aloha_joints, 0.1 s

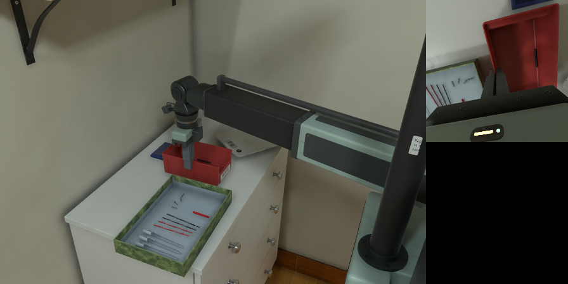R joints -76 254 0 -90 -15, 239 751 865, 1 0 -100, 100 2 1, 2. Torso joints 621. Camera -672 214 1587, 77 38 -52, 44 -90 -1
[-1.326, 0.254, -0.006, -1.568, -0.269, 0.02, 0.621]

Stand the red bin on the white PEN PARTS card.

[-1.322, 0.253, 0.006, -1.566, -0.273, 0.26, 0.621]
